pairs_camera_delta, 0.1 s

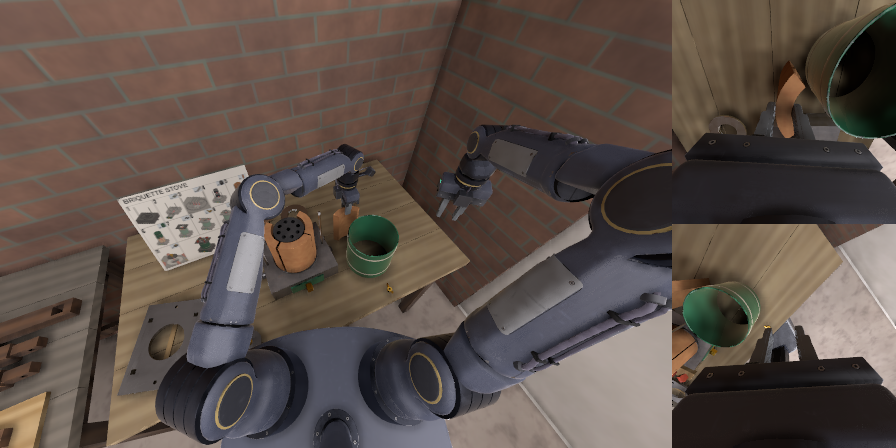R 314 -30 632, 0 60 80, 95 25 -18, 32. L 37 -59 840, 0 60 80, 34 75 -56, 25. Base. Camera 1592, 0 -60 -80

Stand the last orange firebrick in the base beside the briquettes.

R: position x=+0 y=+0 z=-1 | L: position x=-5 y=-25 z=-34 rotation rx=-0.1 ry=-0.3 rz=-0.4 grip=-25 | base forward=+0 left=+0 turn_left=+0.0
